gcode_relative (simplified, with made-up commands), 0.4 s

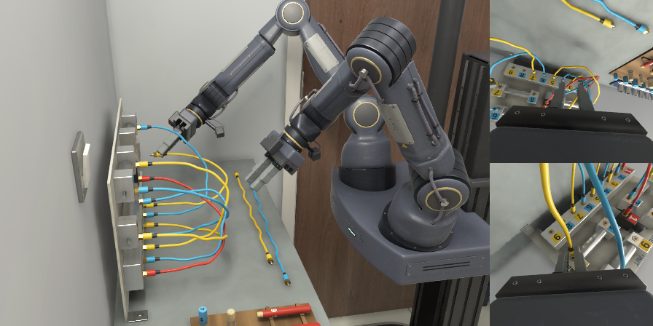R 625 -224 177, 70 49 -52, -1 73 68, 10. L 418 23 189, 71 9 -70, -23 97 -11, 23. Base. Camera 617 1055 727, -15 -89 -42, -99 17 0

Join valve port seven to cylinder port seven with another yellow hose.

T1 G91 G1 X2.0 Y-0.1 Z0.0 A0.0 B0.0 C0.0 S0.4
T2 G91 G1 X-1.3 Y0.9 Z-0.2
